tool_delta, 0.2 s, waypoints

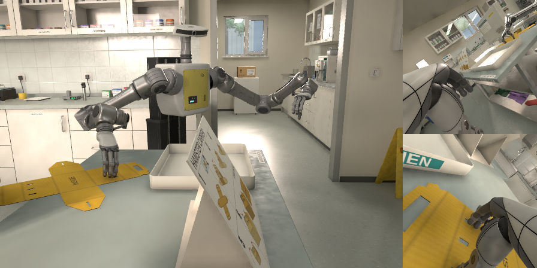R -355 401 1149, -11 99 -9, 44 -3 -90, 79, tips 11 3 134, 25 99 135, 6 99 135, -11 99 131. L 507 287 1678, -24 88 -41, 45 47 76, 69, tips 12 -8 134, 25 -93 135, 6 -94 135, -11 -94 131. Base. Camera 1236, 0 22 97, 100 2 0

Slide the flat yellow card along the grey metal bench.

R518511501499500502499t500500500i500500500m500500500r500500500 L499499501500500500499t500500500i500500500m500501500r500500500 B488492498
